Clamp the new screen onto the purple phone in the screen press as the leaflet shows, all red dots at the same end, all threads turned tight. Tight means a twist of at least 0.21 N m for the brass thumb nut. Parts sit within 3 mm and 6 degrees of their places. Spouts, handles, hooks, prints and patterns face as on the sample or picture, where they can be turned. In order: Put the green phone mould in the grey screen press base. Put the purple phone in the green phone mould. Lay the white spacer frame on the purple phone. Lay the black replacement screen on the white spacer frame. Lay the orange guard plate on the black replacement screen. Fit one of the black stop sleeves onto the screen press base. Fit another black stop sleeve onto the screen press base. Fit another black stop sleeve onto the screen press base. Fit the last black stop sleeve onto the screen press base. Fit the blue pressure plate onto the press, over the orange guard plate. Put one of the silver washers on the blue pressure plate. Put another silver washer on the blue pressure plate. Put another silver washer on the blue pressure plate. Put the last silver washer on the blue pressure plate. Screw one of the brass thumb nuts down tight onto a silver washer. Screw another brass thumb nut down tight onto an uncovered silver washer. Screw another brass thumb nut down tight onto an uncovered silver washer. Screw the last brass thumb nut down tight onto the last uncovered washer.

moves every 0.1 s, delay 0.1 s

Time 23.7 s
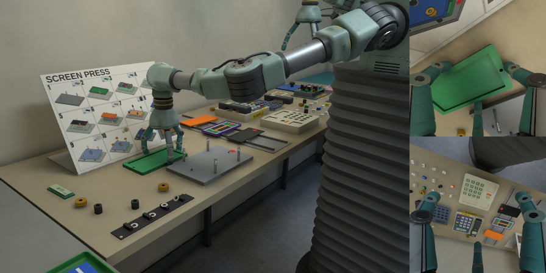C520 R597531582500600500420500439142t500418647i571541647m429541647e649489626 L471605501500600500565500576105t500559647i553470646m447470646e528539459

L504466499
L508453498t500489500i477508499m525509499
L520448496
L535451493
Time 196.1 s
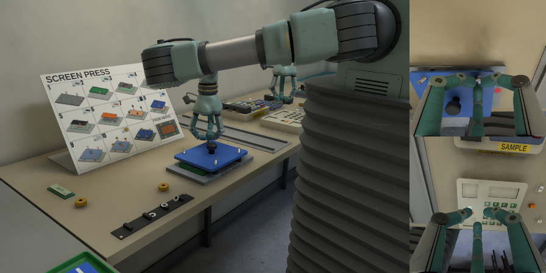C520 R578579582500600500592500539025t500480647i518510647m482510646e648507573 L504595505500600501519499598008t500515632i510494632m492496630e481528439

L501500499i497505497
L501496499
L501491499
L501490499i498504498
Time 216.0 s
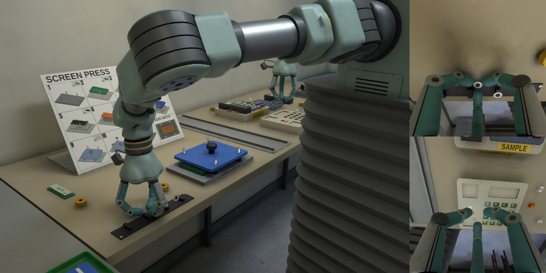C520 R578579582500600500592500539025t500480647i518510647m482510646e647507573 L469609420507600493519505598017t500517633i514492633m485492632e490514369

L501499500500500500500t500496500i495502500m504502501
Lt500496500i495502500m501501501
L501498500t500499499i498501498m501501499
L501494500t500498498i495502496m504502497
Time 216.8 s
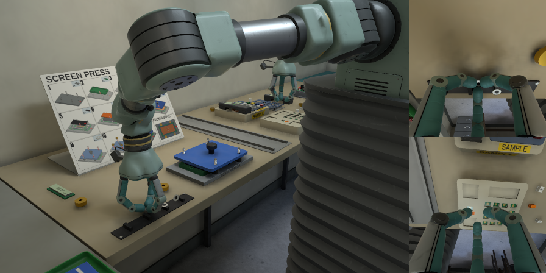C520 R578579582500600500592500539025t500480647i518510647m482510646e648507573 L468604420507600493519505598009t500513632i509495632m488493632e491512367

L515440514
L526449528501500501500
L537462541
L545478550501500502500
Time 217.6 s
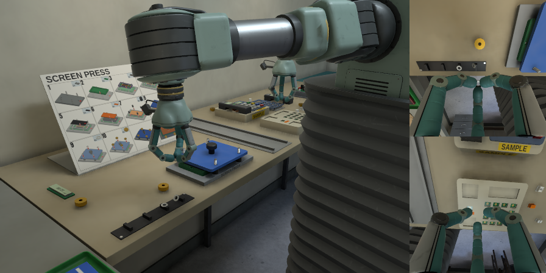C520 R578579582500600500592500539025t500480647i518510647m482510646e647507573 L488584443504600495519504598009t500513632i509495632m488493632e485514378

L552498557502500502500
L552498557502500502500
L553499557
L553499557502500501500
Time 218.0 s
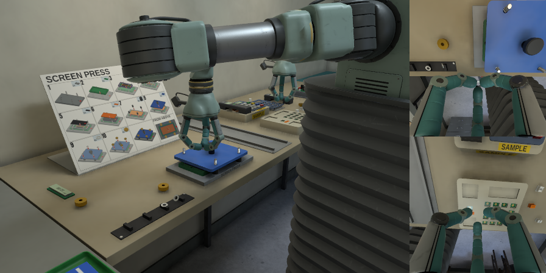C520 R578579582500600500592500539025t500480647i518510647m482510646e647507573 L504584461502600497519503598009t500513632i509495632m488493632e478518401

L552500556502500501500
L550505554502500502500
L546511550502500502500
L534519536t500498499i497501498m506503496
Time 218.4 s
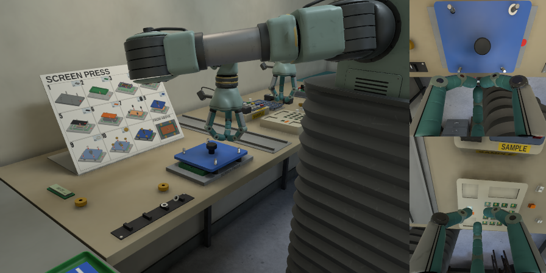C520 R578579582500600500592500539025t500480647i518510647m482510646e648507573 L520585479501600498519501598009t500513632i509495632m488493632e478524427

L522524521
L510520509
hold
hold
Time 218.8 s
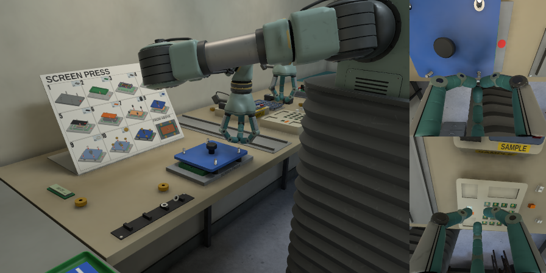C520 R578579582500600500592501539025t500480647i518510647m482510646e648507573 L527591486500600499519501598009t500513633i510494633m488493632e480529435

hold
hold
hold
hold
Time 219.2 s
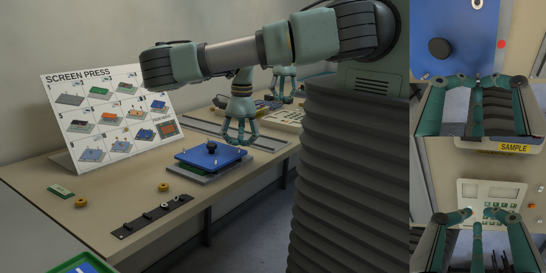C520 R578579582500600500592500539025t500480647i518510647m482510646e648507573 L527592487500600499519501598009t500513633i510494633m489493632e480529435

hold
L500499498
hold
Li498505497m500501500
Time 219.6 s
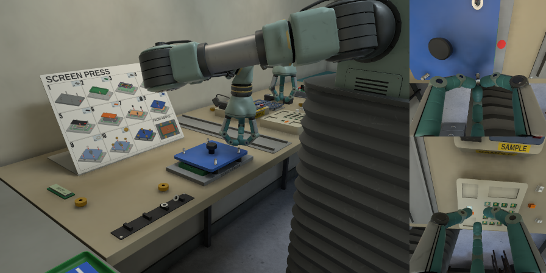C520 R578579582500600500592500539025t500480647i518510647m482510646e648507573 L527592487500600499519501598007t500514633i509492633m493495629e480529435

Lt500498498i499504498m497499502
hold
Li499503499
hold
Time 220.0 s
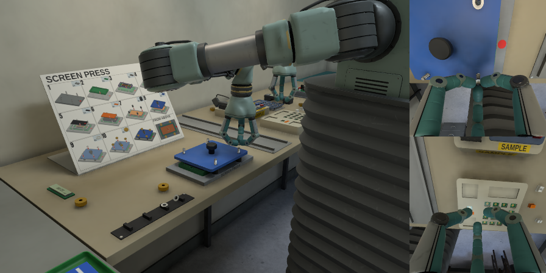C520 R578579582500600500592500539025t500480647i518510647m482510646e648507573 L527592486500600499519501598008t500514633i509493633m491495630e480529435

L500500499t500498499
L500503499
L499507499501500500500
L500509499
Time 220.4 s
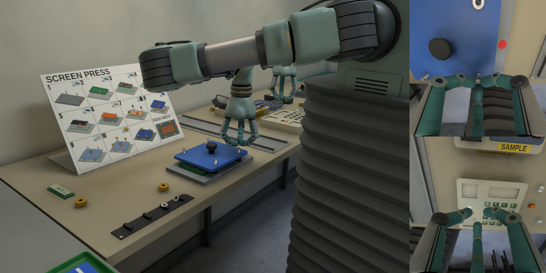C520 R578579582500600500592500539025t500480647i518510647m482510646e648507573 L527593486500600500519500598009t500514633i510493633m491495631e480530434

L500509499
Li499504498
hold
hold
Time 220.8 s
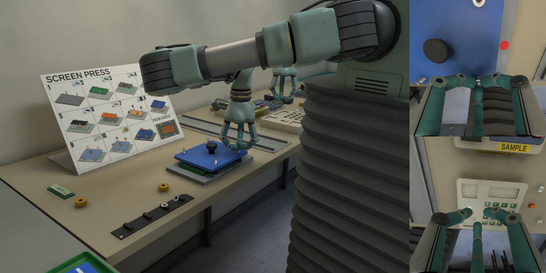C520 R578579582500600500592500539025t500480647i518510647m482510646e648507573 L527596486500600500519500598008t500514633i510494633m491495631e480531434

hold
L501502499
L501504499
L501507499
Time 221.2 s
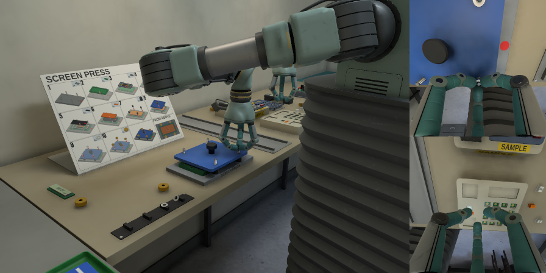C520 R578579582500600500592500539025t500480647i518510647m482510646e648507573 L527596486500600500519500598008t500514633i510494633m491495631e480531434

L501507499
L501505499
hold
hold
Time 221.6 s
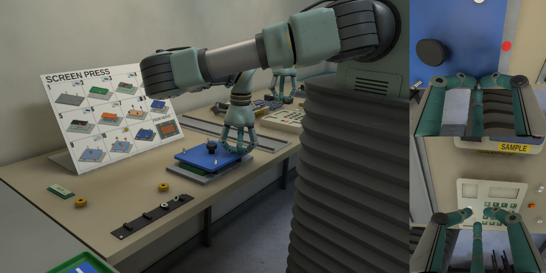C520 R578579582500600500592500539025t500480647i518510647m482510646e648507573 L527598486500600500519500598008t500514633i510494633m490495631e481533434

hold
Li499502499
Lt500499500i500501500
Lt500501500i501500500
Lt500503500i502499500m498499500
Lt500504500i503498500m496498500
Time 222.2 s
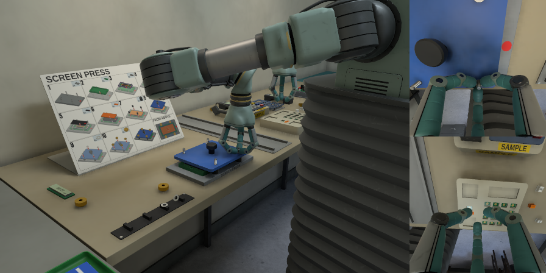C520 R578579582500600500592500539025t500480647i518510647m482510646e648507573 L527599486500600500519500598009t500514633i511494633m490495631e481533434

Lt500508500i509495500m492495501
Li508495500m492495502
hold
hold
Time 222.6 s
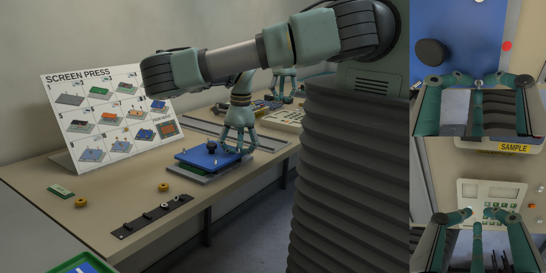C520 R578579582500600500592500539025t500480647i518510647m482510646e648507573 L527599486500600500519500598024t500522633i517490633m484491632e481533434

hold
L500497499
L501488499
L500476498
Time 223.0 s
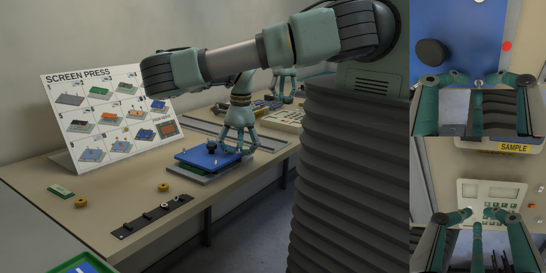C520 R578579582500600500592500539025t500480647i518510647m482510646e648507573 L527598486500600500519500598029t500523633i520489633m481489632e481533434

L495463492
L488456483
L477463468
L468475456
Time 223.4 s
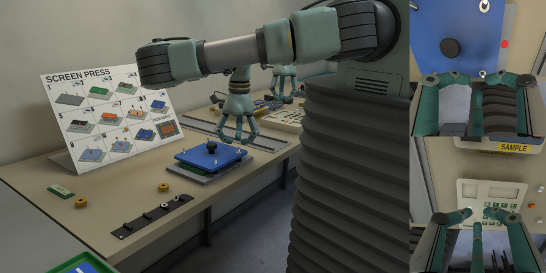C520 R578579582500600500592501539025t500480647i518510647m482510646e648507573 L525588484500600500519500598029t500523633i520489633m481489633e479527432

L461488447
L458495444
L458498443
L458499443
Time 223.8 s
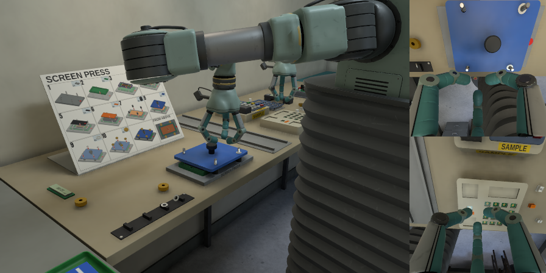C520 R578579582500600500592500539025t500480647i518510647m482510646e648507573 L510584466500600501519499598029t500523633i520489633m481489633e478519404

L458499442
L458499442
L458499442
L457499443
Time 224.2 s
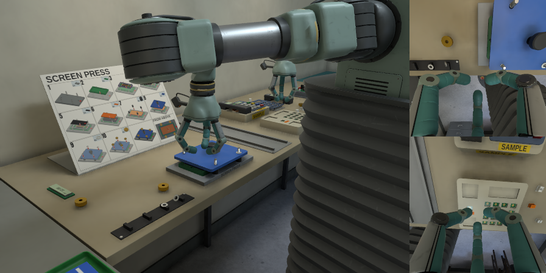C520 R578579582500600500592500539025t500480647i518510647m482510646e648507573 L498584450500600500519500598029t500523633i520489633m481489633e482515385

L458501444
L459505445
L464518452
L471530461
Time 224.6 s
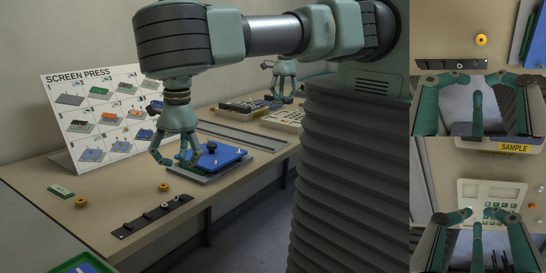C520 R578579582500600500592500539025t500480647i518510647m482510646e648507573 L485585433500600500519500598029t500523633i520489633m481489633e492510366

L482536474
L490533486
L497522494
L500512498
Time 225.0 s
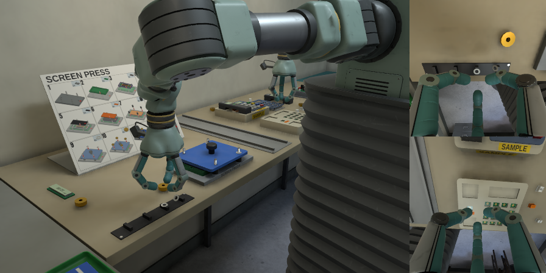C520 R578579582500600500592500539025t500480647i518510647m482510646e647507573 L478596425500600500519500598029t500523633i520489633m481489633e495509361

hold
hold
hold
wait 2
L502498500
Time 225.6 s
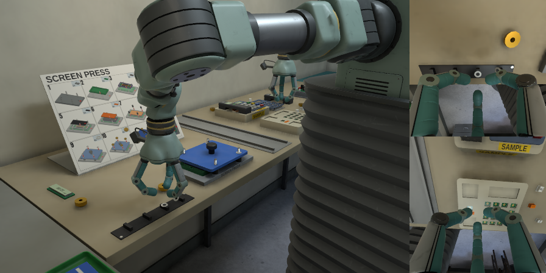C520 R578579582500600500592500539025t500480647i518510647m482510646e647507573 L478598424500600500519500598029t500523633i520489633m481489633e495509362

L502498501
hold
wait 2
L502506499
L502513498
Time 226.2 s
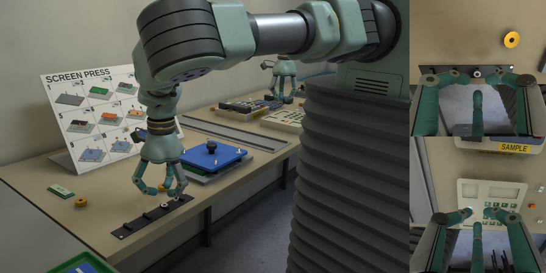C520 R578579582500600500592500539025t500480647i518510647m482510646e647507573 L478598425500600500519500598029t500523633i520489633m481489633e494509362

L502518498
L502517499
L502515500
L502512500
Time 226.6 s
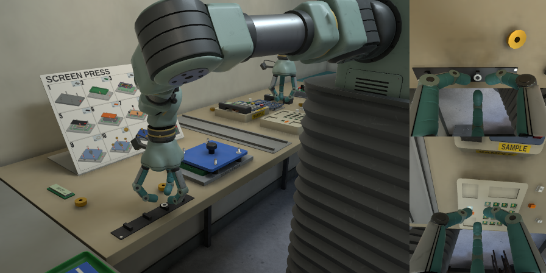C520 R578579582500600500592500539025t500480647i518510647m482510646e647507573 L478603424500600500519500598029t500523633i520489633m481489633e493511364

L501508499
hold
hold
hold
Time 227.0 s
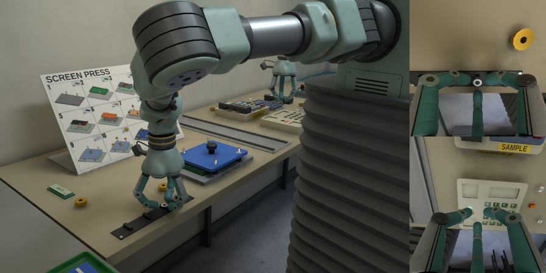C520 R578579582500600500592500539025t500480647i518510647m482510646e647507573 L478606424500600500519500598029t500523633i520489633m481489633e493511365

hold
Lt500494500i495503500m504502500
hold
Lt500494500i495503500m504503500
Lt500496500i495503500m504503500
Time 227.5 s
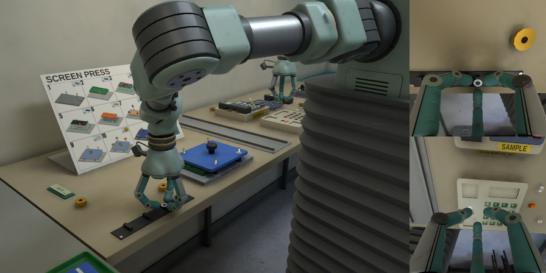C520 R578579582500600500592500539025t500480647i518510647m482510646e647507573 L478606424500600500519500598021t500518633i516491633m484491633e493511365

L502498500t500496500i495503500m504503500
Lt500496500i495503500m505502500
Lt500495500i495503500m501500500
Lt500500499i498501498m502501498
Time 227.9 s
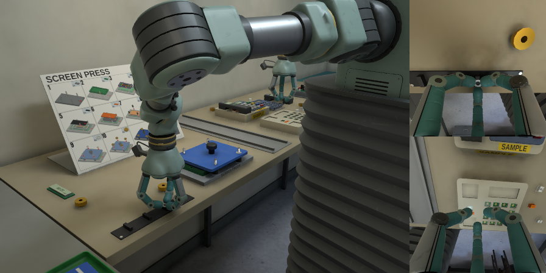C520 R578579582500600500592500539025t500480647i518510647m482510646e647507573 L479606424500600500519500598011t500513633i511493634m487493634e493511365

Lt500499498i496503496m505503496
Li497503496
hold
L503498499
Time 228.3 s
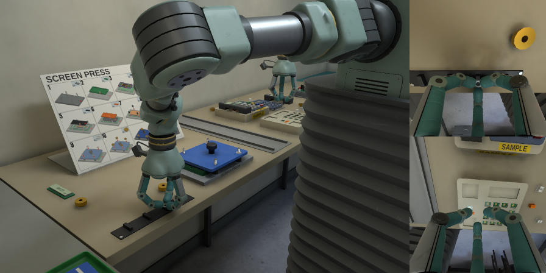C520 R578579582500600500592500539025t500480647i518510647m482510646e647507573 L479606424500600500519500598010t500513632i510493633m487493633e493511365

hold
Lt500498499i496503497
L502496499t500499499i497503498
L502490499m503501498
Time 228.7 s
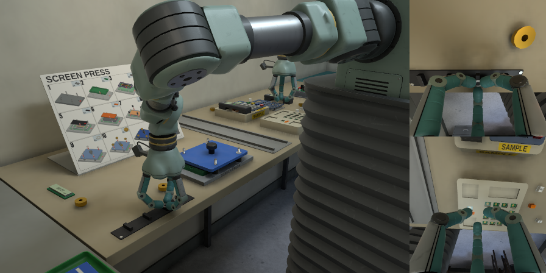C520 R578579582500600500592500539025t500480647i518510647m482510646e647507573 L479606424500600500519500598010t500513632i510494633m488493632e493511364

L502480500i497502498
L502467499m502501499e508495491
L502455505e506495490
L503445514i498502498e502497496
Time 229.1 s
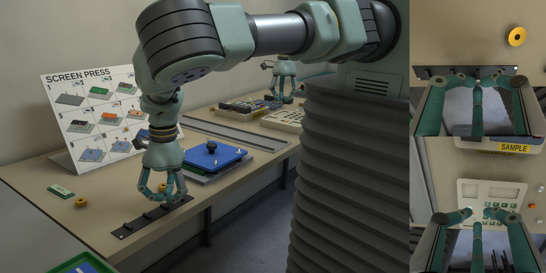C520 R578579582500600500592500539025t500480647i518510647m482510646e648507573 L479600424500600500519500598010t500514632i510494632m489493632e494510363

L505448529
L507460547
L508475561i497503498m502502499
L509487570i498502498m501502499e463514561
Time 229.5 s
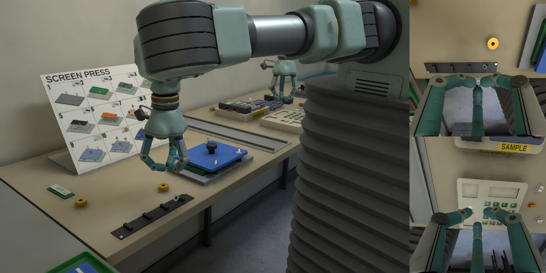C520 R578579582500600500592500539025t500480647i518510647m482510646e647507573 L481585436500600500519500598010t500514632i510494632m489494632e491511367

L509494573
L509497574
L510498573
L511498573
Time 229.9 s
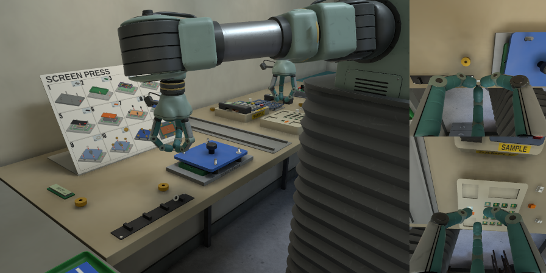C520 R578579582500600500592500539025t500480647i518510647m482510646e647507573 L483584456500600500519500598010t500514632i510494632m488494632e483514383

L510502572
L509508568
L508515555
L506522536
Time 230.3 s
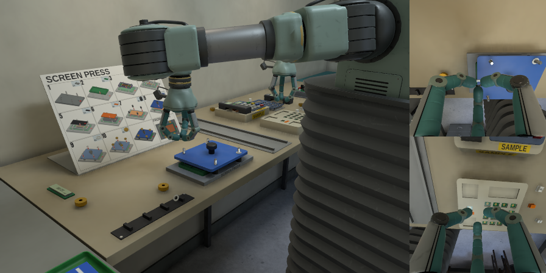C520 R578579582500600500592500539025t500480647i518510647m482510646e648507573 L485585478500600500519500598010t500514632i510494632m488494632e477518406

L504522519
hold
hold
Li499503499
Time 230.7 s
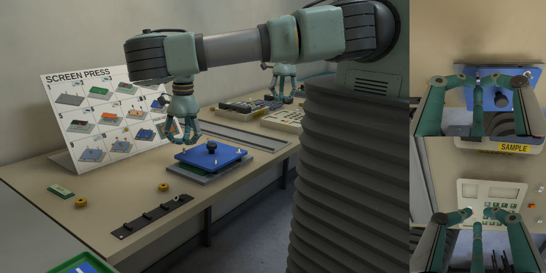C520 R578579582500600500592500539025t500480647i518510647m482510646e648507573 L487592485500600500519500598010t500514632i510494632m488494632e477522416

hold
hold
L500504499
L499509499
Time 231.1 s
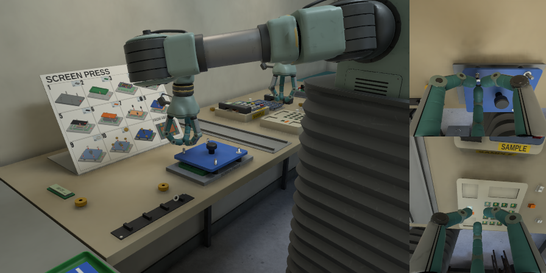C520 R578579582500600500592500539025t500480647i518510647m482510646e648507573 L487592486500600500519500598010t500514632i511495633m489494632e477522416

L499512498
L499510499
L500506499
hold
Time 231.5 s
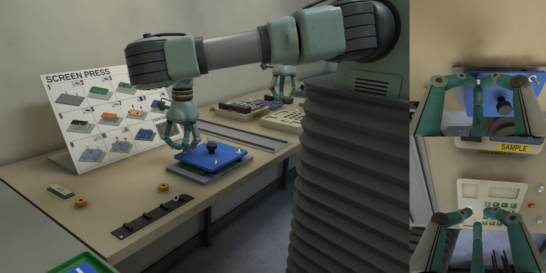C520 R578579582500600500592500539025t500480647i518510647m482510646e648507573 L486595485500600500519500598010t500514632i511495633m489495632e477524416

hold
hold
hold
L501502500
L501504500
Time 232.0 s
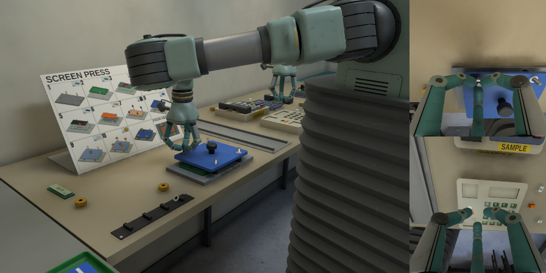C520 R578579582500600500592500539025t500480647i518510647m482510646e648507573 L486596485500600500519500598010t500514632i510495633m489495632e477524416

L500507500
L500507499
hold
hold
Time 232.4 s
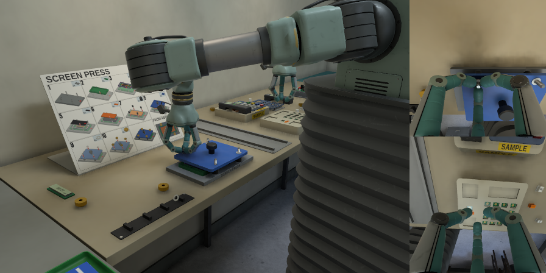C520 R578579582500600500592500539025t500480647i518510647m482510646e648507573 L486598485500600500519500598010t500514632i510494633m488495632e478525416

Lt500497498i498503497
L501500500i497504497m502501499
hold
hold
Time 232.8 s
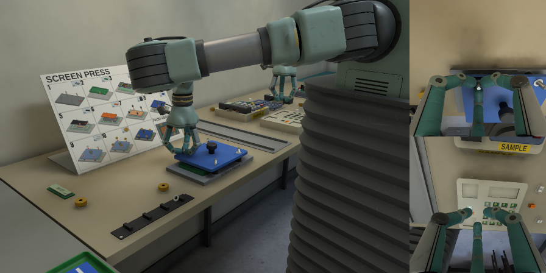C520 R578579582500600500592500539025t500480647i518510647m482510646e648507573 L486599485500600500519500598010t500514632i510494632m488495632e478526416

Li498503498
Lt500499500i499501500m501500500
Lt500501500i501500500m499500500
Lt500503500i502499500m498499500
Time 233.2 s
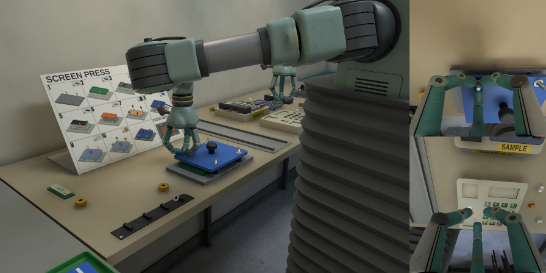C520 R578579582500600500592500539025t500480647i518510647m482510646e648507573 L486599485500600500519500598010t500514632i510494632m488494632e478526416

Lt500504500i503498500m497498500
Lt500508500i508495500m493496500
L501498499t500506500m494496500
Lm495496500
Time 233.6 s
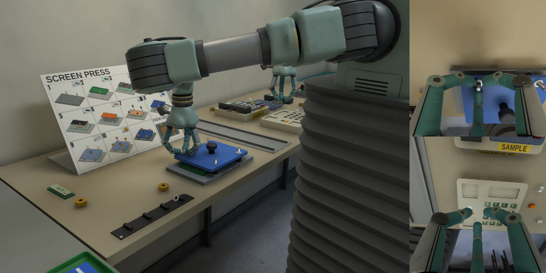C520 R578579582500600500592500539025t500480647i518510647m482510646e648507573 L486599485500600500519500598018t500519632i514492632m485493632e478526416

hold
hold
L501497499i501499500
L501486499
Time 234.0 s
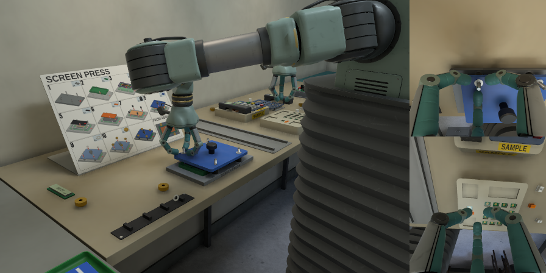C520 R578579582500600500592500539025t500480647i518510647m482510646e648507573 L486599485500600500519500598029t500523632i519489632m480489632e478526416

L501473497
L500460487
L499454473499500499500
L498464453
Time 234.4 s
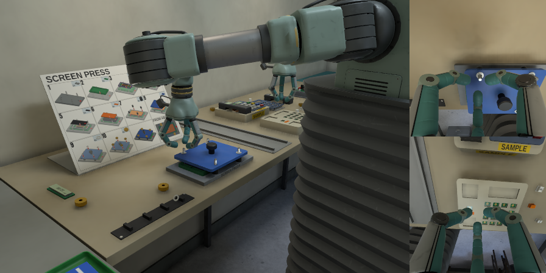C520 R578579582500600500592500539025t500480647i518510647m482510646e648507573 L485589482500600500519500598029t500523632i520489632m480489632e477521412

L497477438498500498500
L496490427498500498500
L496496424498500497500
L496502423498500497500
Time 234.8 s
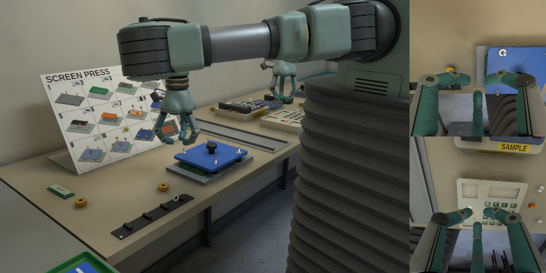C520 R578579582500600500592500539025t500480647i518510647m482510646e648507573 L484584465502600499519501598029t500523632i520489632m480489632e478517398

L496509426497500497500
L497523435
L497537448
L499542466499500499500
